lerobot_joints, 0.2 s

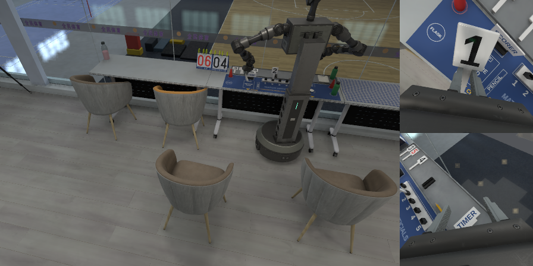R joints -4 59 -29 114 -28 -18 49, 419 -312 961, 52 47 -71, 67 -74 0, 76. L joints -26 72 -34 122 -12 -48 98, 249 454 899, 32 9 -94, 26 -97 0, 19. Torso joints 944. Base. Camera -2211 1037 2269, 74 -3 -67, -4 -100 0
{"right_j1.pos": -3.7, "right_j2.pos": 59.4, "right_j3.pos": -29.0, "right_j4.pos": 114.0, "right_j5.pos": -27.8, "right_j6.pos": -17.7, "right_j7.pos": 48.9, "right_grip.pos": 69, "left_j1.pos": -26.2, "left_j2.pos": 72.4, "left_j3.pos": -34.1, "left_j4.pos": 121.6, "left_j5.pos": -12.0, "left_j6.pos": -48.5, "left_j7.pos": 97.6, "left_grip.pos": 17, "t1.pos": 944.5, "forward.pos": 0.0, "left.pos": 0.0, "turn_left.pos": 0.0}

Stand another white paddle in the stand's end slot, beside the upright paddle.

{"right_j1.pos": -3.8, "right_j2.pos": 59.5, "right_j3.pos": -28.9, "right_j4.pos": 114.0, "right_j5.pos": -27.6, "right_j6.pos": -17.6, "right_j7.pos": 48.9, "right_grip.pos": 69, "left_j1.pos": -26.8, "left_j2.pos": 70.7, "left_j3.pos": -34.3, "left_j4.pos": 122.6, "left_j5.pos": -8.3, "left_j6.pos": -48.7, "left_j7.pos": 92.2, "left_grip.pos": 7, "t1.pos": 944.5, "forward.pos": 0.0, "left.pos": 0.0, "turn_left.pos": 0.0}
